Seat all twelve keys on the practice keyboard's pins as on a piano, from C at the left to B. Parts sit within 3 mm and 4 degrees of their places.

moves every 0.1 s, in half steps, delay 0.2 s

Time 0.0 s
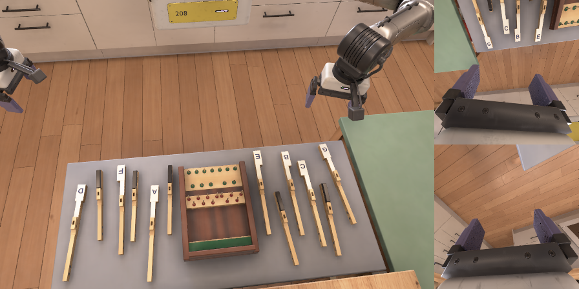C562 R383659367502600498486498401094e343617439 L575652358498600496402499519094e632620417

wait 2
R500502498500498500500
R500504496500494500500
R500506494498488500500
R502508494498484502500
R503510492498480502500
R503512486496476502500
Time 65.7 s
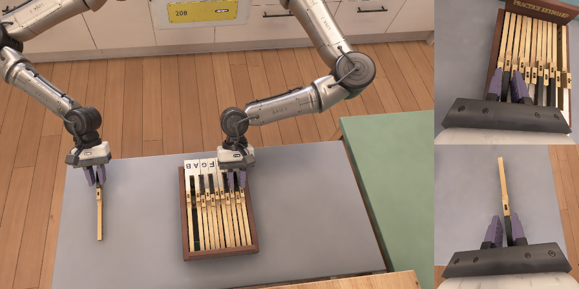C562 R421708326513568428402500482015e353653408 L521700322508568427401500489020e593651381

R500498500 L500498500500500500540
R500480500 L502484504500500500540
R500456500 L503466508500500500540
R510440497 L519462518500500500540
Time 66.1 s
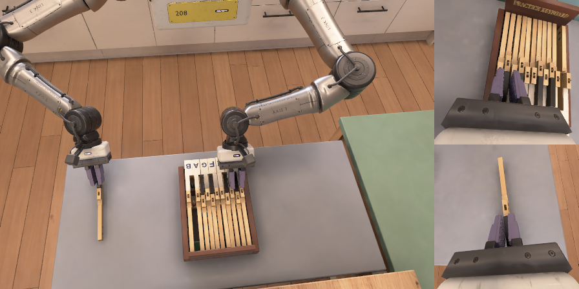C562 R421708326513568428402500482010e353653408 L521699322508568427401500489015e593651381

R524440496500502500500 L540470529500500500540
R555456492 L561480541500500500540
R585476491500502500500 L576482550498500500540
R599486488500504500500 L582484555498500500532
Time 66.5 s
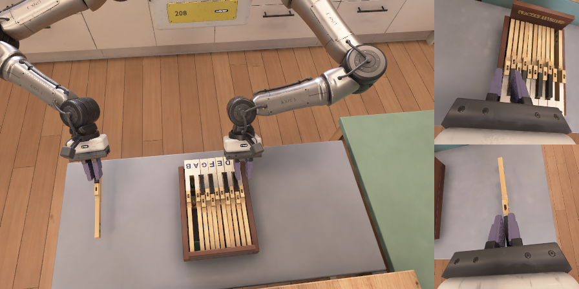C562 R425695325513568428402500483010e353650407 L527692327508568427401500489024e599647384

R603488486500504500500 L582484555
R603488486500504500500 L580484552
R603488486498504500500 L580484552
R603488486498504500500 L574484550e561476571
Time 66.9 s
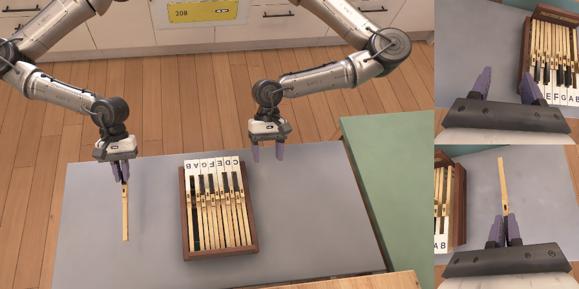C562 R446692323511569428401500485010e365657392 L544688339508567426401500489059e615644396

R603490488500504500500 L567486545
R603488488e593512439 L548490532
R601490490500502500500e595508445 L529494518
R593492491 L513496509
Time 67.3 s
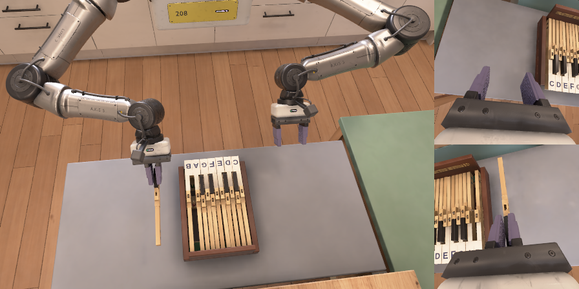C562 R469690320509568428401500488010e383664377 L560685350508567426401500489060e629640412

R581498496 L508498505
R556504498
R530510498
R510510499
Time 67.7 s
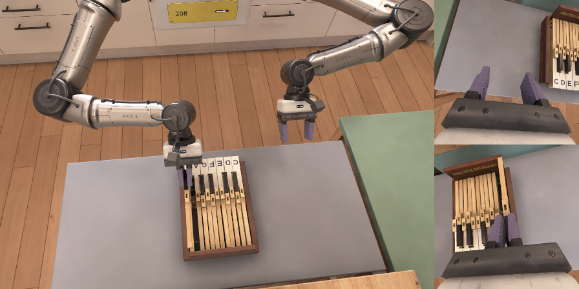C562 R488689319508569428401500489010e403666367 L563684351508567426401500489060e633639417

R500508498
R500506498
hold
hold
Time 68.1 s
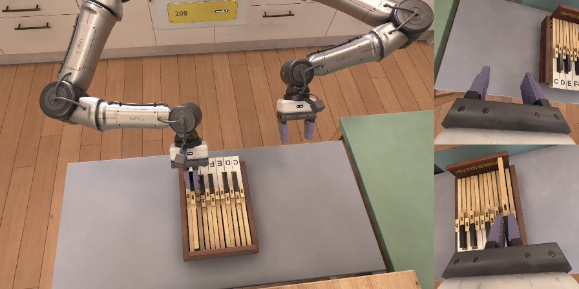C562 R490691318508568428401500489010e406667366 L563685351508567426401500489060e633639417

R500500502
hold
hold
hold
R500502498
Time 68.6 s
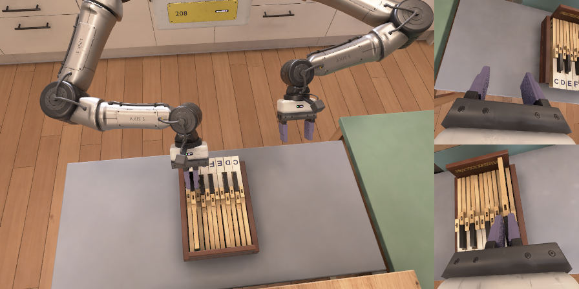C562 R490691319508568428401500488010e406667366 L563685351508567426401500489060e633639417

R500504500
R500508500
R500510500
R500510500
R500510500
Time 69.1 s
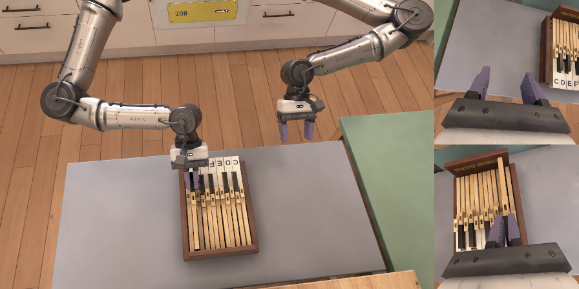C562 R490692318508568428401500488010e406668367 L563685351508567426401500489060e633639417

R500512500
R500512500
R500512502
R500512500
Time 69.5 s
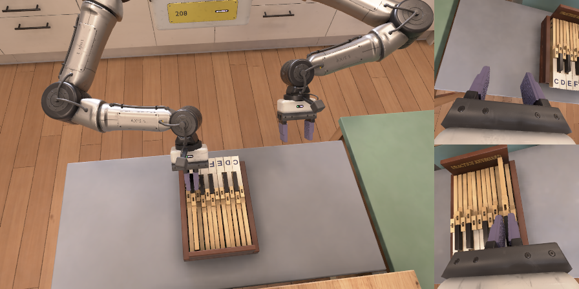C562 R490695318508568428401500489010e406669367 L563685351508567426401500489060e633639417

R500510500
R500510500
R500510500
R500510500
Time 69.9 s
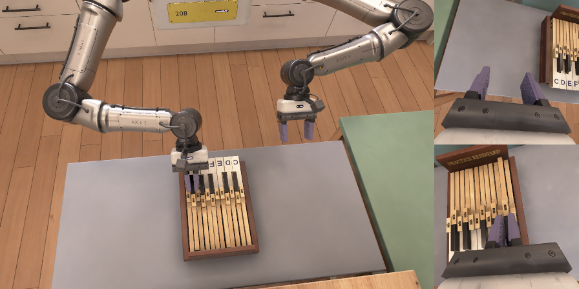C562 R490697319508568428401500488010e406670368 L563685351508567426401500489060e633639417

R500510500
R500508500
hold
hold
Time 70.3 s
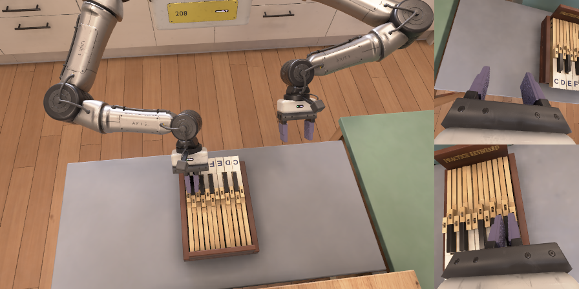C562 R490700318508568428401500489010e406671368 L563685351508567426401500489060e633639417

R500500500500500500510
R500500500500500500505
hold
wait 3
R500500500500500500540
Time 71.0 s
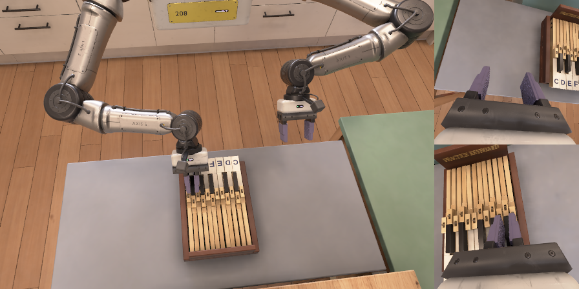C562 R490700318508568427401500489015e406671368 L563685351508567426401500489060e633639417

R498484504500500500540
R497462510500500500540
R486454529498500500540 L500500500
R472458552498500500540
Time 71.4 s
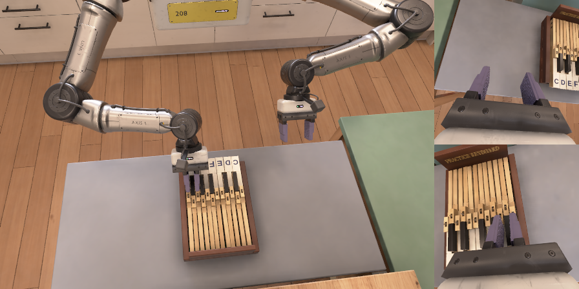C562 R490697319508568427401500488015e406671368 L563685352508567426401500489060e633639417

R458464571500500500532
R453466583
R456468581
R460472571498502502500
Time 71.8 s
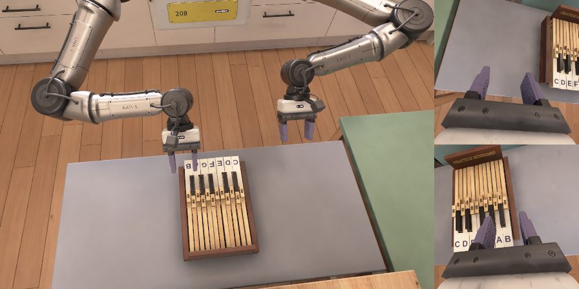C562 R483688331509568427401500488050e400667369 L563685352508567426401500489060e633639417

R470478552
R481488533
R491494515
R495496508
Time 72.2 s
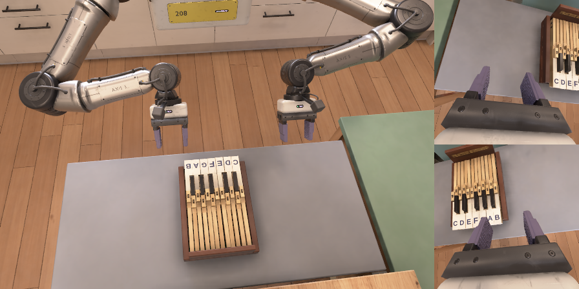C562 R476683345508567426401499489060e392666372 L563685352508567426401500489060e633639417

R498498504
hold
hold
hold
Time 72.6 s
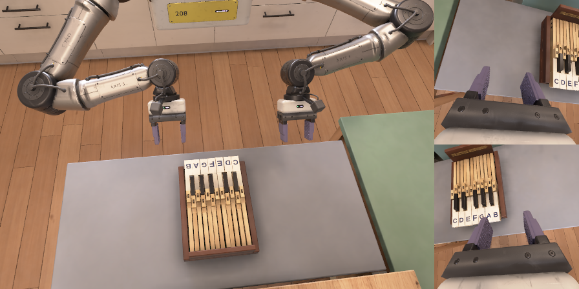C562 R475682347508567426401499489060e391666373 L563685352508567426401500489060e633639417

hold
hold
hold
hold
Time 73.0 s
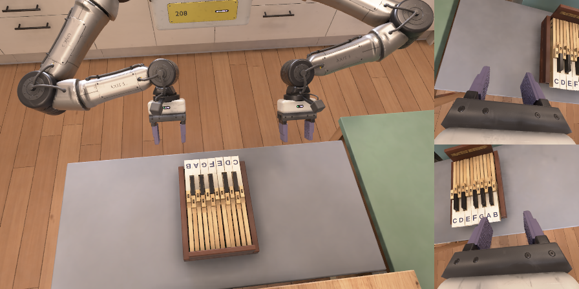C562 R475682347508567426401499489060e391666373 L563685351508567426401500489060e633639417

hold
hold
hold
hold
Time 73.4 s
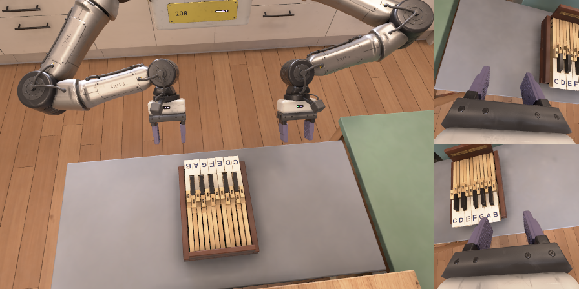C562 R475682347508567426401499489060e391666373 L563685352508567426401500489060e633639417

done
